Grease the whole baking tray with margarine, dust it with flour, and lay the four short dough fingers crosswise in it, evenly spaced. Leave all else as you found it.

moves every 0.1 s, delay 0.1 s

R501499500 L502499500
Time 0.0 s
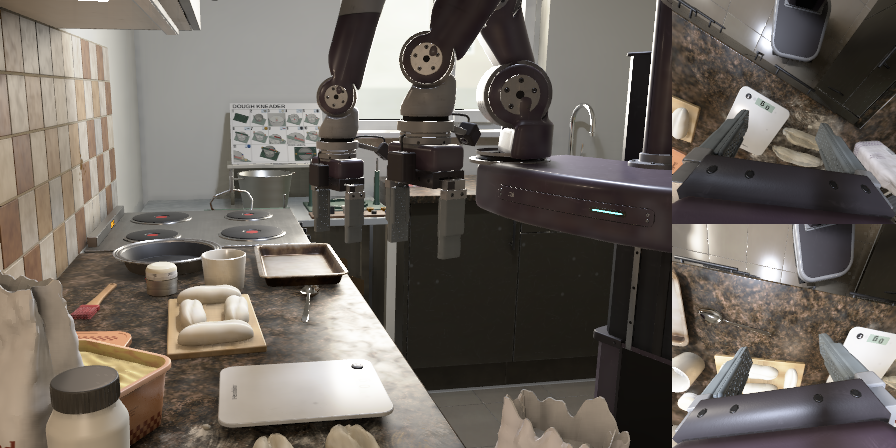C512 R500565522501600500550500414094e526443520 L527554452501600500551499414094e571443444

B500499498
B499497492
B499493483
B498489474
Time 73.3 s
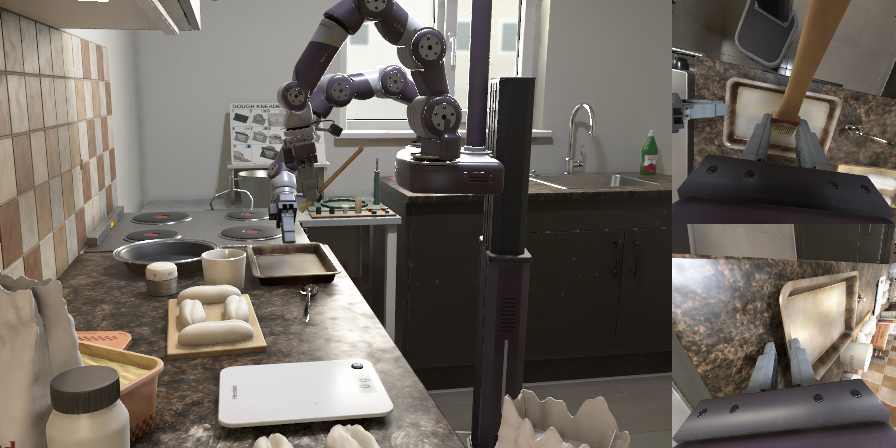C512 R470602657513571431513430430021e499504710 L486565621517598503519500402035e518455631

hold
hold
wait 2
L500507492500500499500
L499516482501500498500
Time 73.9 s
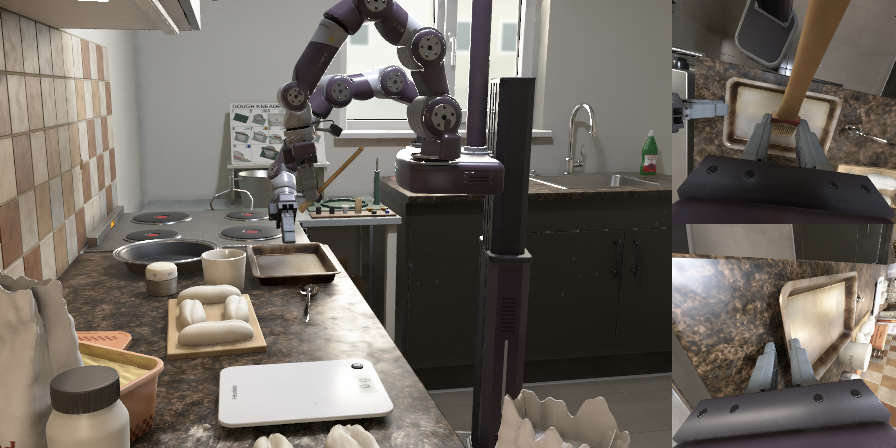C512 R470602657513571430513429430021e499504710 L486566620518598503519500402035e517456630

L497524472501500497500
L496528467501500497500
L497530464501500497500
L498531464500501497500
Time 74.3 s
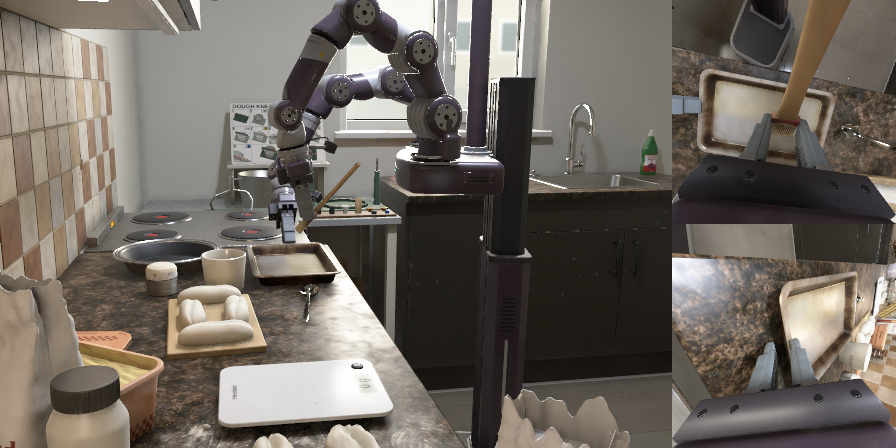C512 R470602657513571430513429430021e499504710 L484578607523597507519502402035e508466620

R501505501 L498530467500501497500
L498529471500500498500
L499527479
L500524487499500500500
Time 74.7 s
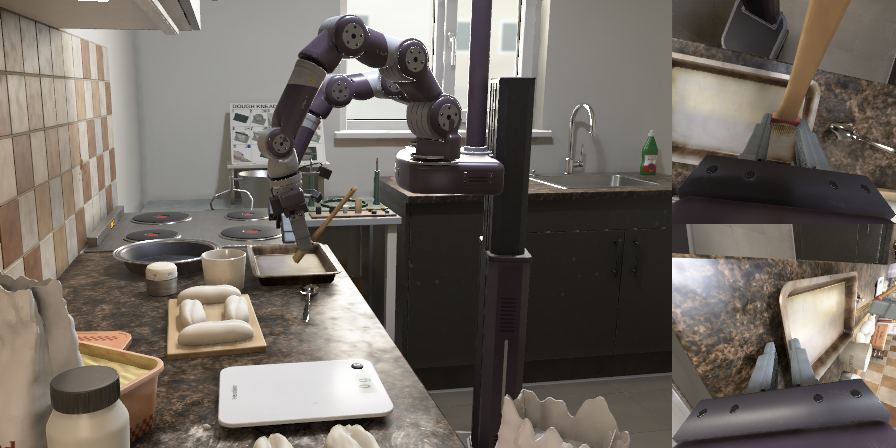C512 R470602657513571431513429430021e499504710 L483591594526596508519503402035e502478610

L501518493
L501512497
L501505499
hold
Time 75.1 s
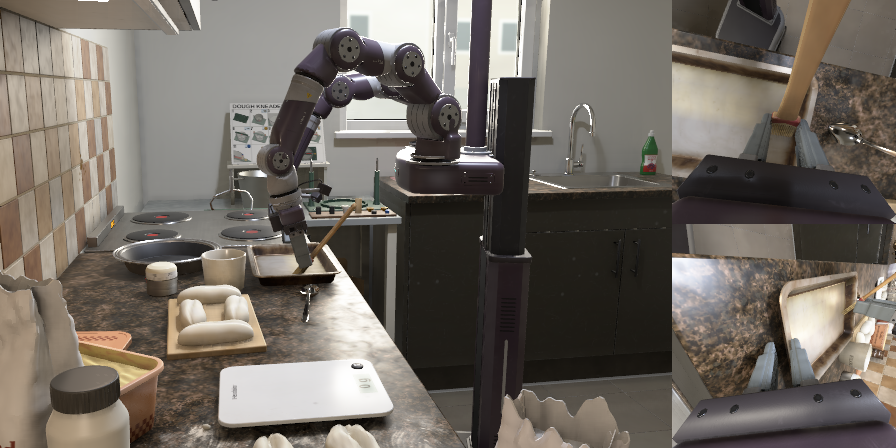C512 R470602657513571431513429430021e499504710 L483597592526596507519502402035e501483608

L500499501
hold
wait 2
L494500499500500502500
L481502496499500504500
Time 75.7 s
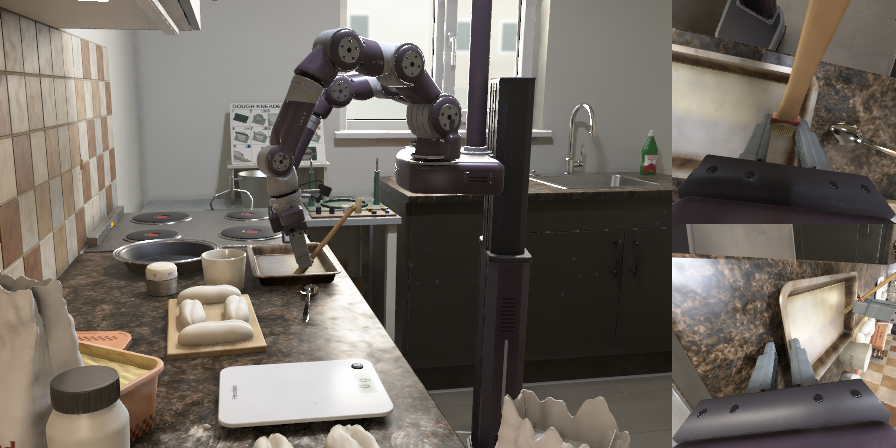C512 R470602657513571431513429430021e499504710 L483597592526596507519502402035e501483608

L471503495499500506500
L467503495499500507500
L472502505498500506500
L482500524498500503500
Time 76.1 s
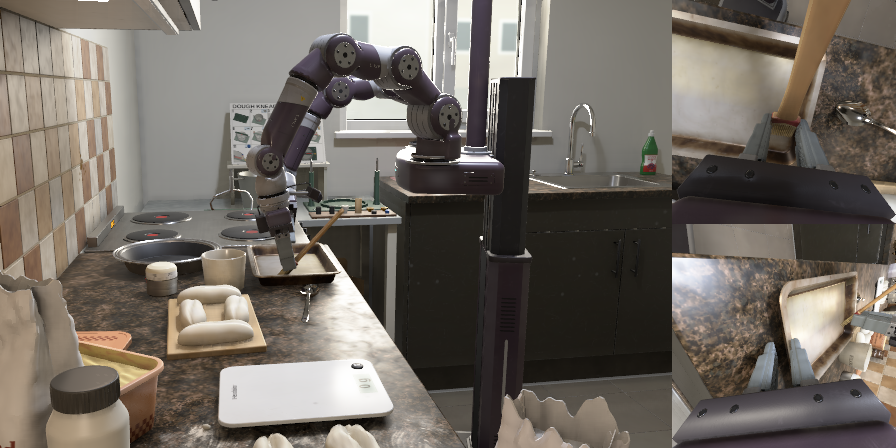C512 R470602657513571431513429430021e499504710 L471598590519598505519502402035e497486609

L488500542498501501500
L490500552
L491500555
L490500555
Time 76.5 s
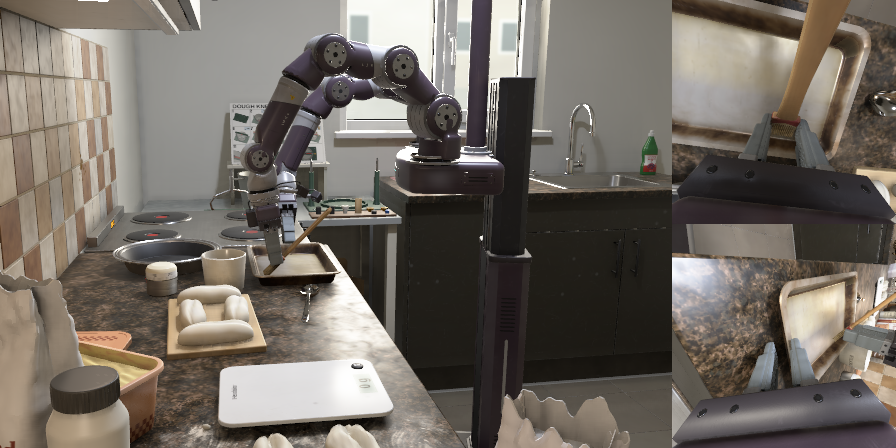C512 R470602657513571431513429430021e499504710 L465598611517599502518499402035e494484622

L491501555
L491501556
L491501554
L491501549500500499500
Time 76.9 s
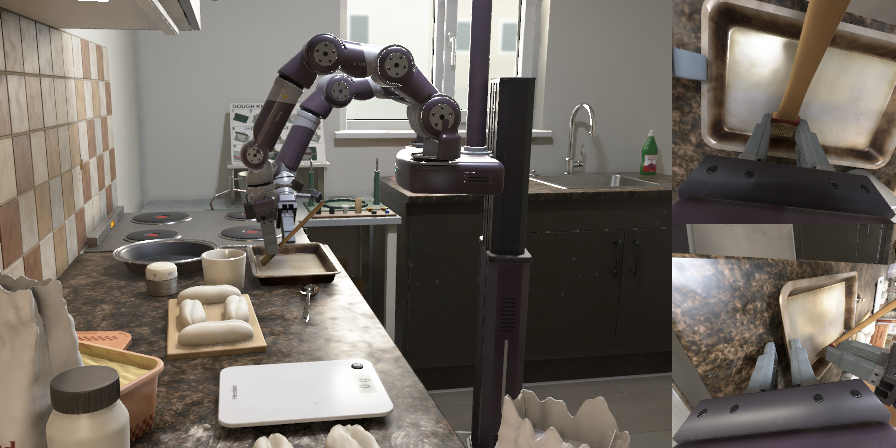C512 R470602657513571431513429430021e499504710 L462598630517599501518498402035e491484636

R501506501 L501502535500499498500
L519502516501500496500
L532502504502500494500
L538501502502500492500
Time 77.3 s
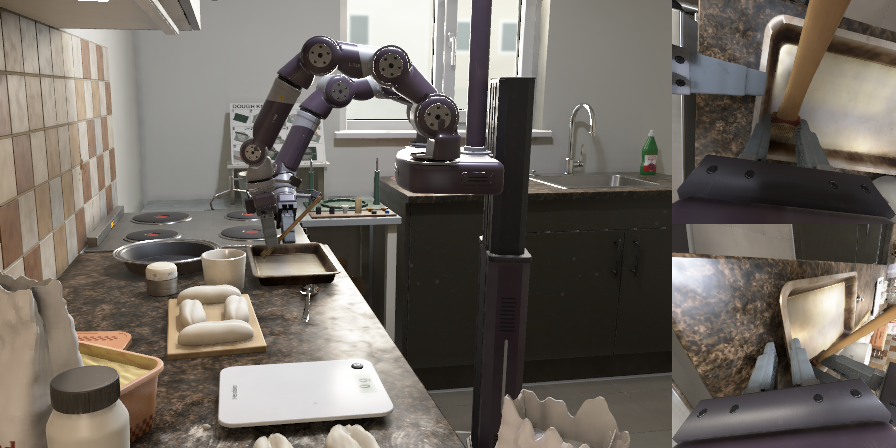C512 R470602657513571430513429431021e499504710 L464598642519598501518498402035e492482641

L532501494502500492500
L522501477502500495500
L514500460
L511500450
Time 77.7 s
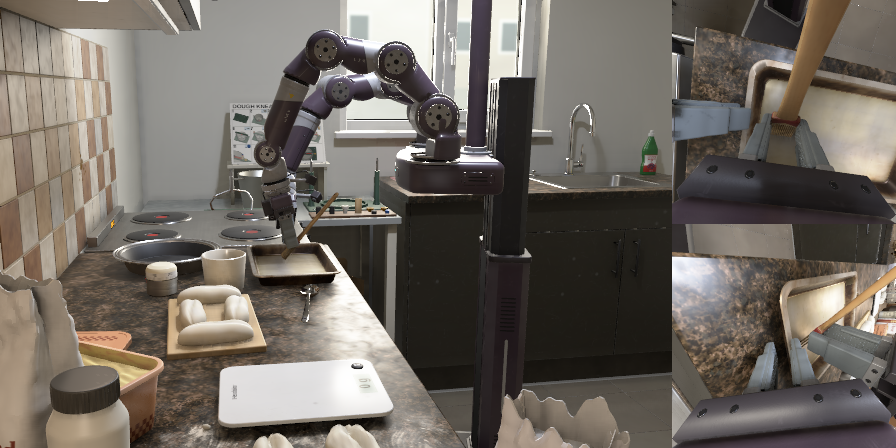C512 R470602657513570430513429431021e499504710 L475597637525597505518500402035e494481635

L511500446
L511500446
L510500447
L510499447
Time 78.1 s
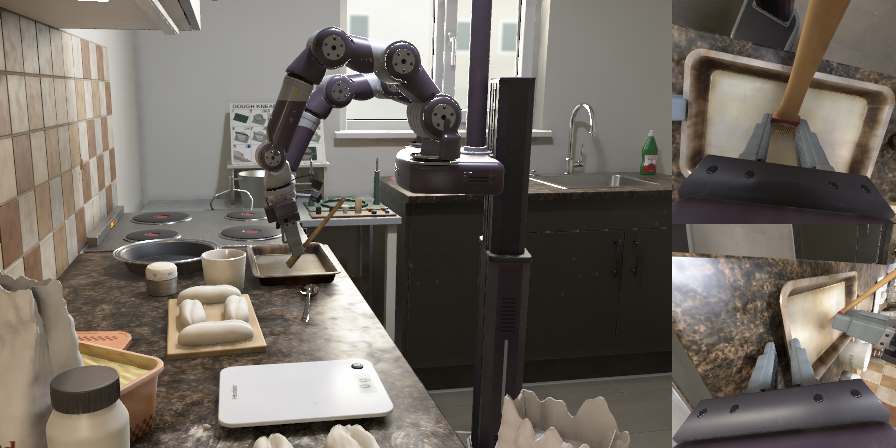C512 R470602657513571430513429431021e499504710 L479597615526597506519501402035e497481620

L511499448
L510499453500500500500
L500499465500500501500
L485500480498500504500
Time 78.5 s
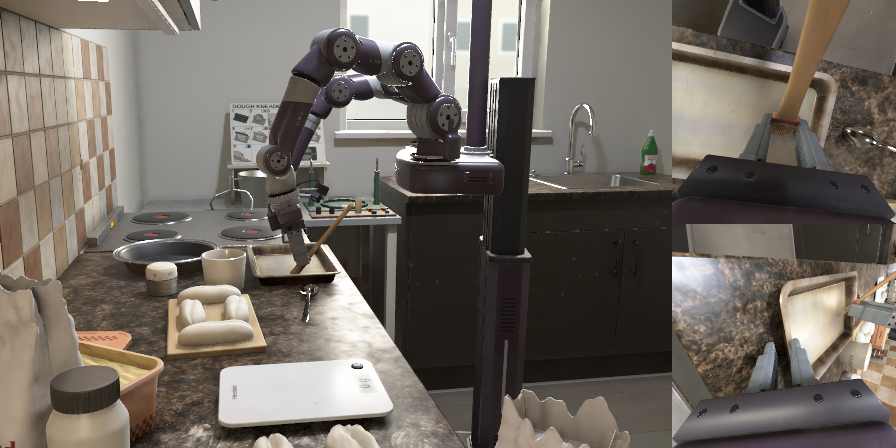C512 R470602657513571430513429430021e499504710 L482597595525596507519502402035e500483609

L473500490498501506500
L468501494498501507500
L480500496
L501499500500500501500
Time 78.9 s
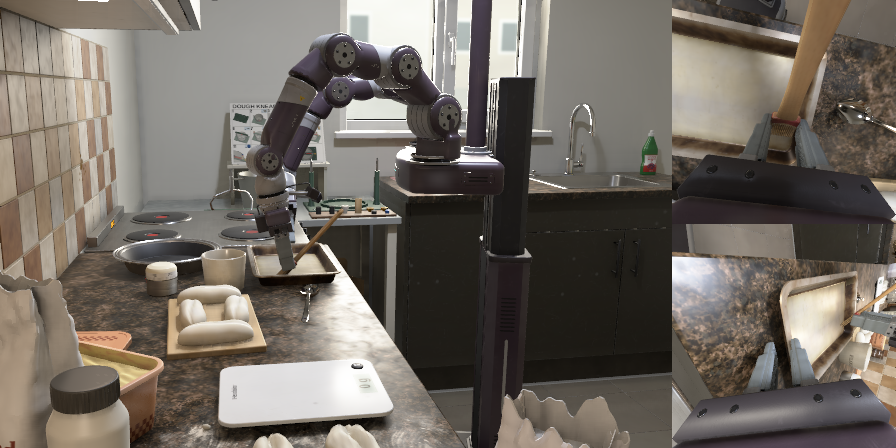C512 R470602657513571430513429430021e499504710 L471598590518598504518501402035e498486609

L512499502500500499500
R502505500 L509499502
hold
hold
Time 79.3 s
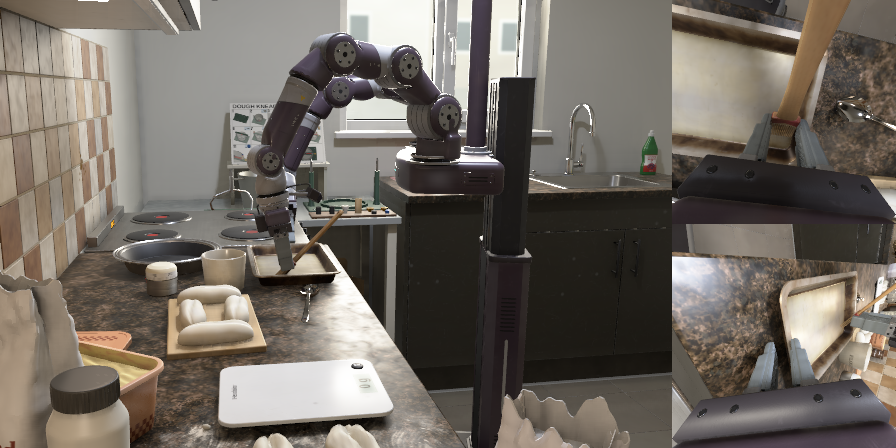C512 R470602657513571431513429430021e499504710 L474598591519598504518501402035e499485608

R502506501
L499500510
L496501526500499499500
L493501541
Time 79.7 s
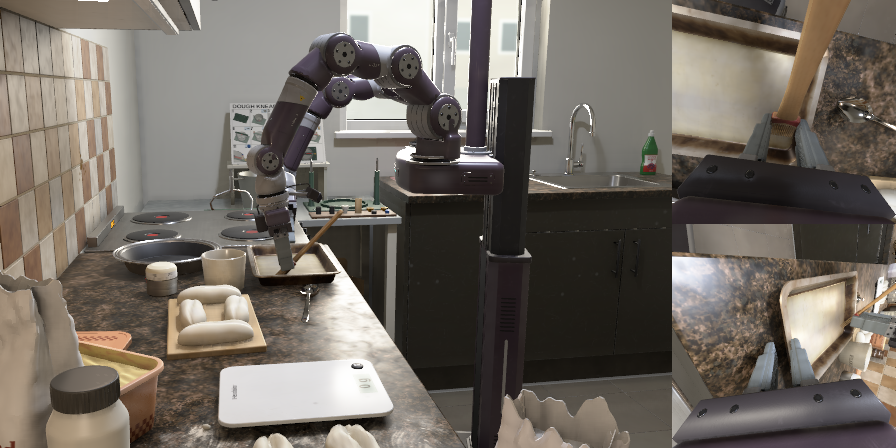C512 R470602657513571431513429430021e499504710 L473598593519598504518500402035e498484611

L492501550
L491501554
L490500554
L491500555
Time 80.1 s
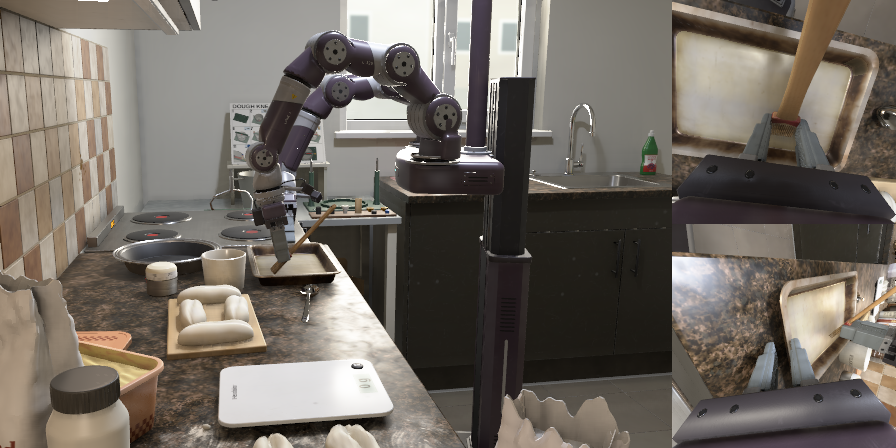C512 R470602657513571430513429430021e499504710 L469598614520598503519499402035e494483625

L491500554
L491500552
L491500547
L489500535
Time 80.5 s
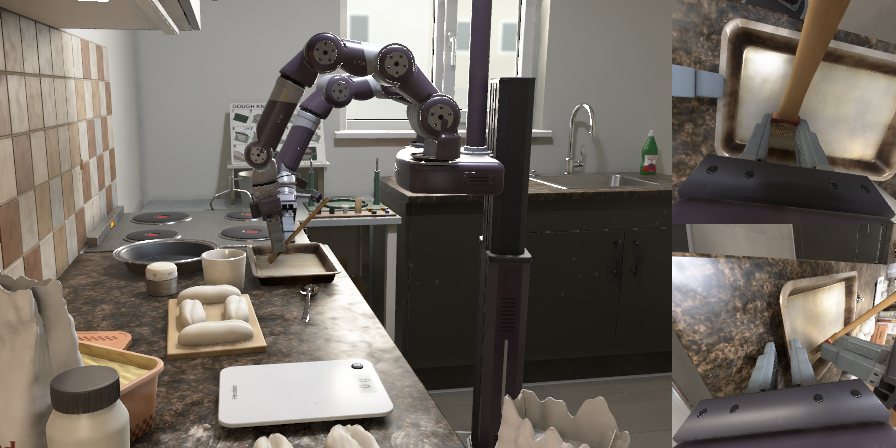C512 R470602657513571430513429431021e499504710 L465598635520598503519499402035e492483638

L484501518500500502500
L492501506
L512501500501500498500
L529500500502500495500
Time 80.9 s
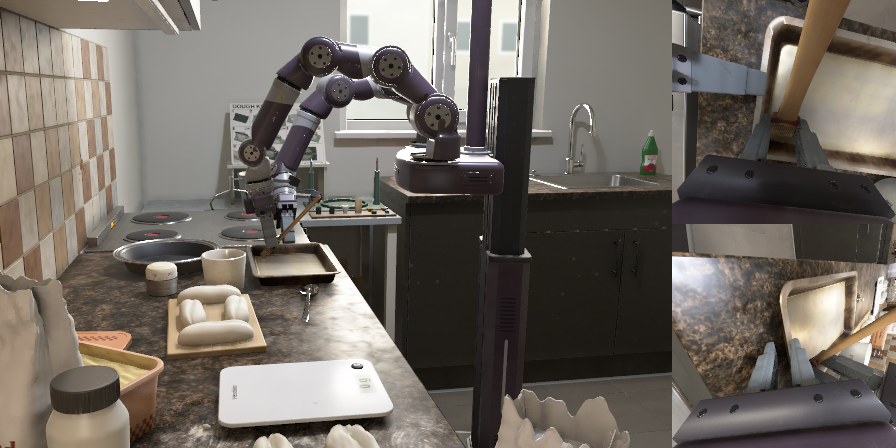C512 R470602657513571430513429431021e499504710 L462598642518598503519499402035e491484641

L536498502501500492500
L524498503
L501499500500500499500
L491500489500500502500
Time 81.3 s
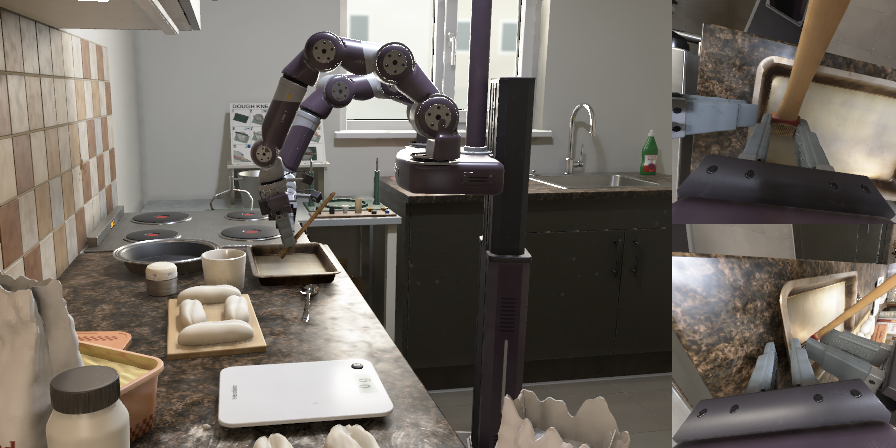C512 R470602657513571430513429430021e499504710 L472597643525597504519499402035e493482641

L497501473
L505501460501500501500
L510502452
L512501448
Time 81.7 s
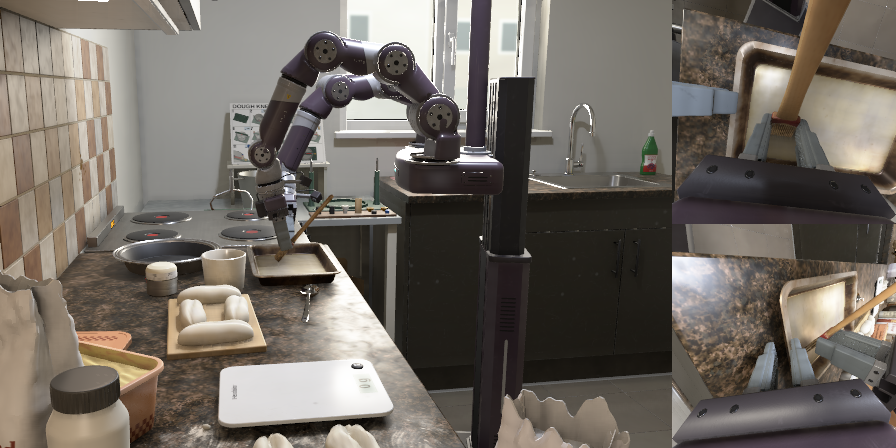C512 R470602657513571430513429431021e499504710 L471597630523597506519502402035e494482630

L512501447
L512501447498500499500
L512501447
L512501450
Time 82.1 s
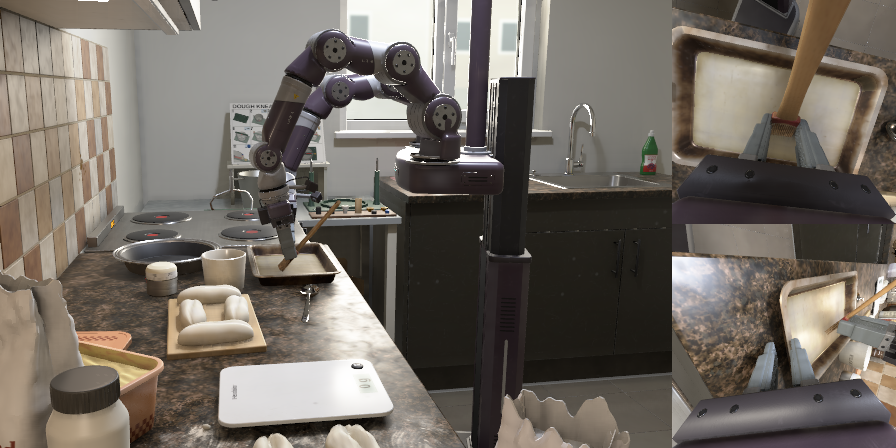C512 R470602657513571430513429431021e499504710 L475597608523597506519502402035e497483616

L511501454499500500500
L513501468500500499500
L518500487500500497500
L511500497
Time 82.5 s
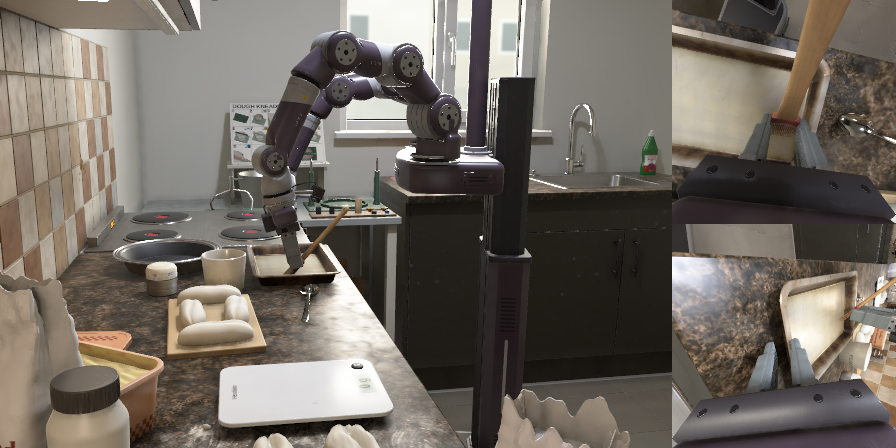C512 R470602657513571430513429430021e499504710 L480597592523597507519502402035e500484608

L490500498499500501500
L474501496499500505500
L469502495499500506500
L477501496499500505500
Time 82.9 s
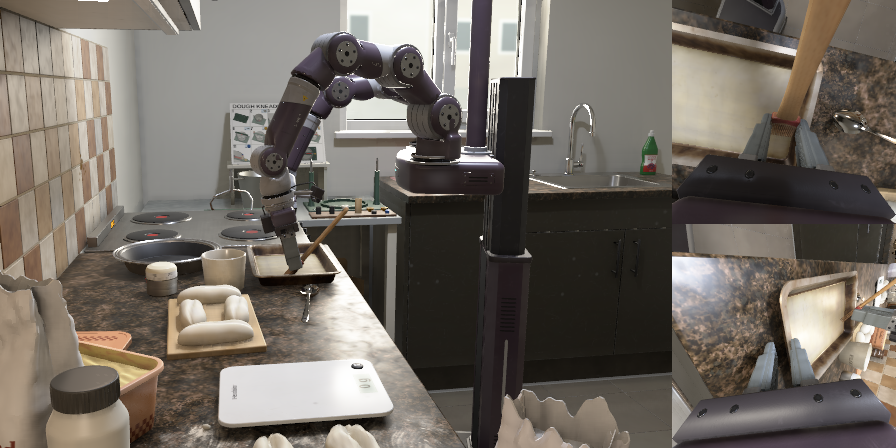C512 R470602657513571430513429430021e499504710 L475597591521598505519501402035e498486608

L488501498
hold
hold
R502493504 L500487501
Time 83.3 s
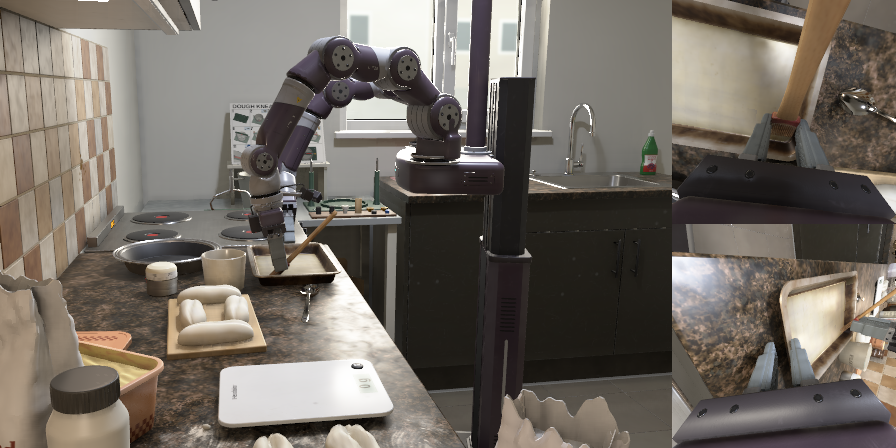C512 R470602657513571430513429430021e499504710 L470598590518598505519501402035e498487608

R502479508 L500473501
R505465513 L503461500
R512460518501499501500 L508459497500499500500
R515464518 L518469485499495502500
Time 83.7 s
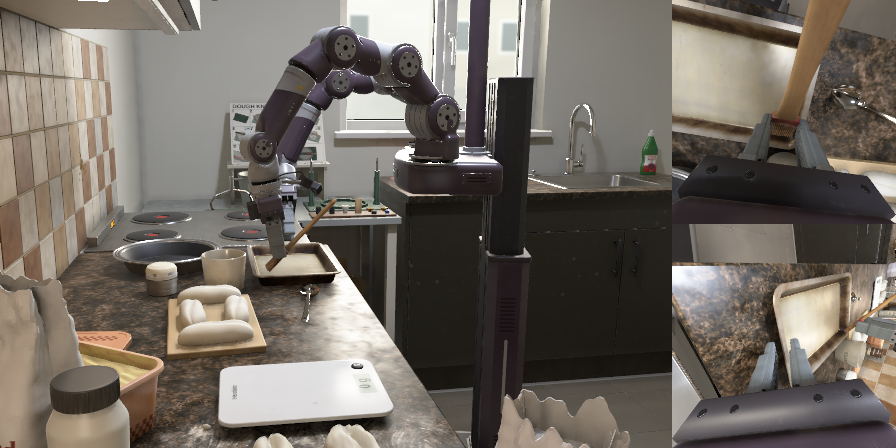C512 R471593661512572432513430429020e503491714 L470586589517598505519501402035e503477610

R514471514502499500500 L527483471497490503500
R510480509 L533493462497488503500
R506486506 L534496460496487503500
R504493504 L535497460496487504500
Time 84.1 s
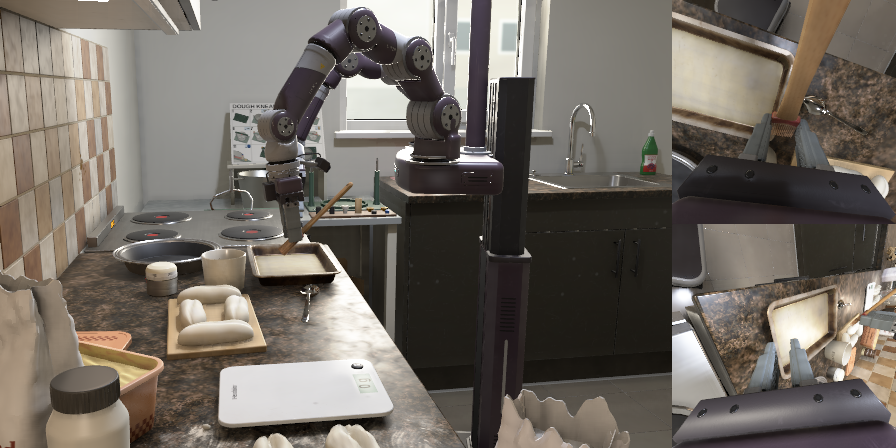C512 R476582666512573433514432428020e507482716 L481580576512599504533500405035e513471603

R502497503 L535497461496487504500
L536496461496487504500
L537496460496487503500
L536497459496487503500
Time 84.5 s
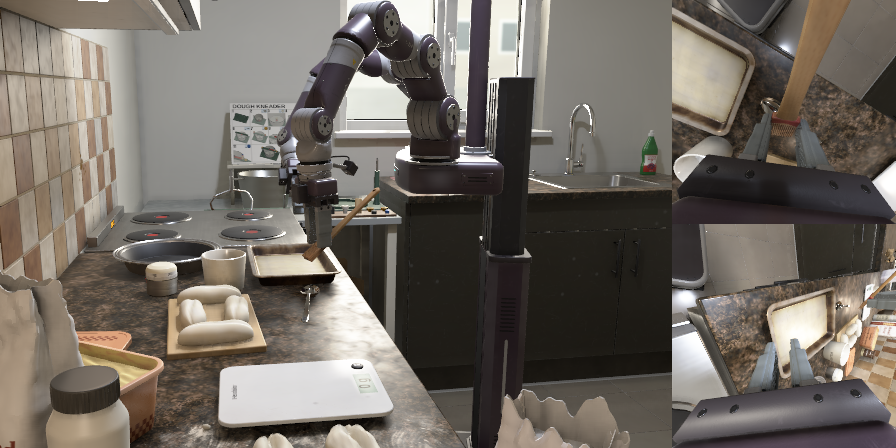C512 R476581666513573433514432428020e507481717 L495579560505600501550498414035e523470595

L536497460496487504500
R501499501 L536497460495487504500
L536496460495488504500
L536496460496488504500
